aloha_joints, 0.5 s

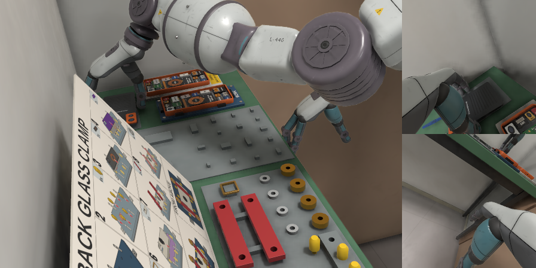R joints -16 13 -15 121 -6 -62 20, 351 -147 677, -9 -2 -100, 100 3 -9, 119, tips 21 -14 152, 30 130 154, 6 130 154. L joints 63 6 -60 67 12 -75 62, 836 -95 876, 3 0 -100, -99 -16 -3, 85, tips 21 -5 153, 30 -111 155, 6 -111 155. Torso joints 553. Base. Camera 585 902 1407, 6 -84 -54, -99 1 -11
[1.092, 0.098, -1.049, 1.176, 0.214, -1.307, 1.080, 0.72, 0.021, -0.005, 0.153, 0.030, -0.111, 0.155, 0.006, -0.111, 0.155, -0.281, 0.227, -0.257, 2.109, -0.110, -1.080, 0.341, 1.00, 0.021, -0.014, 0.152, 0.030, 0.130, 0.154, 0.006, 0.130, 0.154, 0.553, 0.000, 0.000, 0.000]

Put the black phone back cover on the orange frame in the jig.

[1.087, 0.096, -1.051, 1.173, 0.206, -1.299, 1.085, 0.64, 0.021, -0.010, 0.153, 0.030, -0.106, 0.155, 0.006, -0.106, 0.154, -0.281, 0.227, -0.258, 2.108, -0.110, -1.080, 0.341, 1.00, 0.021, -0.014, 0.152, 0.030, 0.130, 0.154, 0.006, 0.130, 0.155, 0.553, 0.000, 0.000, 0.000]
